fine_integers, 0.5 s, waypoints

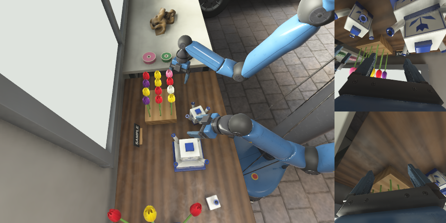R 426 -508 823, 22 13 -97, -66 75 -5, 94. L 489 -139 923, 45 -50 -74, 76 65 3, 78. Base. Camera 665 121 1618, -11 -48 -87, -94 33 -7
42628,-50776,82326,-10179,26956,656,9400,48873,-13895,92313,10312,22035,-3673,7800,0,0,0

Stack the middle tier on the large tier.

42628,-50778,82326,-10180,26959,656,9400,42195,-21402,87930,16924,19339,-5878,7800,-8,-14,-4
